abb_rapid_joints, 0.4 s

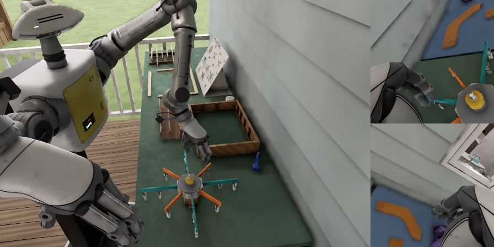R joints 6 97 43 113 99 -99 29, 443 -532 547, 0 0 -100, 100 0 0, 104, tips 9 -10 133, 25 112 135, 7 113 135, -11 113 131. L joints 122 32 -122 119 -133 35 -70, 505 -4 179, 0 0 -100, -85 52 0, 65, tips 12 -10 134, 26 -91 135, 7 -92 136, -11 -44 72. Torso joints 771. Base. Camera 615 -701 852, -16 79 -59, 98 17 -4
T_ROB_R: MoveAbsJ [5.7,96.8,43.4,112.6,99.1,-98.8,28.7], vmax, fine, tool0;
T_ROB_R: g_MoveTo 103.7;
T_ROB_R: Set_thumb [8.8,-10.0,133.1];
T_ROB_R: Set_index [24.9,112.3,134.9];
T_ROB_R: Set_middle [6.5,112.7,135.3];
T_ROB_R: Set_ring [-11.4,113.1,131.3];
T_ROB_L: MoveAbsJ [121.6,32.1,-122.1,119.4,-133.4,35.5,-70.4], vmax, fine, tool0;
T_ROB_L: g_MoveTo 65.4;
T_ROB_L: Set_thumb [12.0,-10.1,133.8];
T_ROB_L: Set_index [25.6,-91.5,135.1];
T_ROB_L: Set_middle [6.9,-91.9,135.6];
T_ROB_L: Set_ring [-10.7,-43.8,71.6];
Set_torso [771.4];
Set_base [0.0,0.0,0.0];

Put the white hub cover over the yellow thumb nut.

T_ROB_R: MoveAbsJ [5.7,96.9,43.5,112.4,99.1,-98.9,28.6], vmax, fine, tool0;
T_ROB_L: MoveAbsJ [118.5,47.6,-127.0,124.1,-136.1,37.1,-73.0], vmax, fine, tool0;
T_ROB_L: Set_thumb [12.0,-10.2,133.7];
T_ROB_L: Set_index [25.5,-91.6,135.1];
T_ROB_L: Set_ring [-10.7,-43.8,71.7];
Set_torso [770.2];
Set_base [0.0,0.1,0.0];
